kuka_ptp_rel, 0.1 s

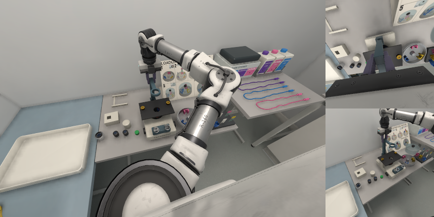R joints 57 102 -85 87 -78 95 33, 785 -122 1039, 0 0 -100, -4 -100 0, 24. Torso joints 662. Base. Head -17 50. Camera 243 -23 1449, 61 -19 -77, -30 -95 0

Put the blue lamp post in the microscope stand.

PTP_REL {A1 0.14, A2 -0.08, A3 -0.05, A4 0.31, A5 -0.05, A6 -0.11, A7 0.14}
GRIP(1.2)
